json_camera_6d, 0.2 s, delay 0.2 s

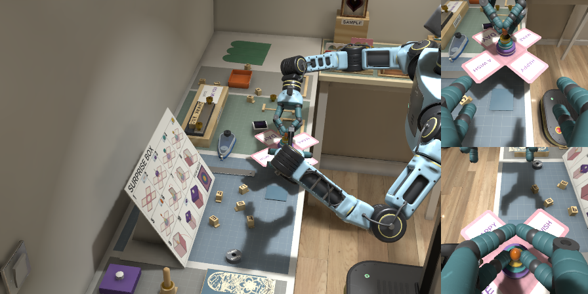R 214 -52 1868, -13 97 -22, -98 -10 15, 0, tips 19 -5 130, 19 8 131, -19 13 131, -19 -11 131. L 206 38 1718, 15 1 99, 98 9 -15, 96, tips 19 56 131, 19 -56 131, -19 -56 131, -19 56 131. Base. Camera 1208, 0 -82 -57
{"right": {"position": [0.214, -0.052, 1.868], "rotation": [-0.129, -0.234, -0.964, -0.983, -0.098, 0.155], "gripper": 0.000, "thumb": [0.019, -0.005, 0.130], "index": [0.019, 0.008, 0.131], "middle": [-0.019, 0.013, 0.131], "ring": [-0.019, -0.011, 0.131]}, "left": {"position": [0.206, 0.038, 1.718], "rotation": [0.094, -0.996, -0.004, 0.985, 0.094, -0.147], "gripper": 0.096, "thumb": [0.019, 0.056, 0.131], "index": [0.019, -0.056, 0.131], "middle": [-0.019, -0.056, 0.131], "ring": [-0.019, 0.056, 0.131]}, "base": [0.000, 0.000, 0.000]}

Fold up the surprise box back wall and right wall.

{"right": {"position": [0.215, -0.051, 1.866], "rotation": [-0.128, -0.232, -0.964, -0.983, -0.099, 0.154], "gripper": 0.000, "thumb": [0.019, -0.003, 0.130], "index": [0.019, 0.004, 0.129], "middle": [-0.019, 0.009, 0.129], "ring": [-0.019, -0.006, 0.129]}, "left": {"position": [0.207, 0.039, 1.716], "rotation": [0.095, -0.995, -0.006, 0.985, 0.095, -0.147], "gripper": 0.096, "thumb": [0.019, 0.056, 0.131], "index": [0.019, -0.056, 0.131], "middle": [-0.019, -0.056, 0.131], "ring": [-0.019, 0.056, 0.131]}, "base": [0.000, 0.000, 0.000]}
